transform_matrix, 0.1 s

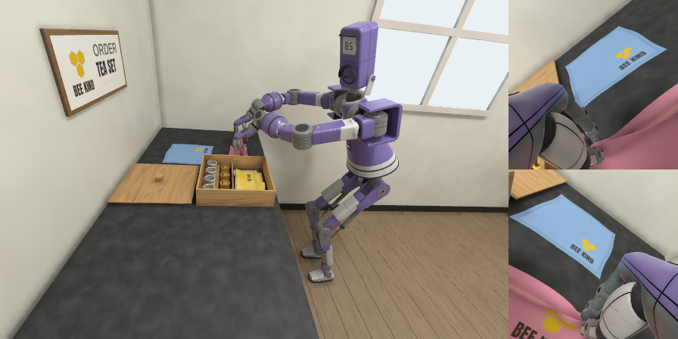R 618 -279 94, 0 0 -100, 100 -3 0, 0, tips 15 37 124, 21 49 125, 3 46 125, -13 47 122. L 622 -95 85, 0 1 -100, -100 3 0, 0, tips 16 -42 122, 21 -56 125, 4 -54 124, -13 -52 122. Base. Camera 715 1122 648, -13 -86 -49, -99 10 10
right matrix: 0.025 1.000 0.001 0.618 1.000 -0.025 -0.001 -0.279 -0.001 0.001 -1.000 0.094; gripper: 0.000; thumb: 0.015 0.037 0.124; index: 0.021 0.049 0.125; middle: 0.003 0.046 0.125; ring: -0.013 0.047 0.122
left matrix: -0.032 -0.999 0.002 0.622 -0.999 0.032 0.008 -0.095 -0.008 -0.002 -1.000 0.085; gripper: 0.000; thumb: 0.016 -0.042 0.122; index: 0.021 -0.056 0.125; middle: 0.004 -0.054 0.124; ring: -0.013 -0.052 0.122
base: 0.000 0.000 0.000

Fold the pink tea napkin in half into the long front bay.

right matrix: 0.025 1.000 -0.001 0.616 1.000 -0.025 -0.001 -0.279 -0.002 -0.001 -1.000 0.115; thumb: 0.016 0.053 0.118; index: 0.020 0.039 0.122; middle: 0.005 0.042 0.123
left matrix: -0.032 -0.999 0.001 0.620 -0.999 0.032 0.010 -0.095 -0.010 0.000 -1.000 0.107; thumb: 0.017 -0.051 0.119; index: 0.020 -0.048 0.122; middle: 0.005 -0.054 0.123
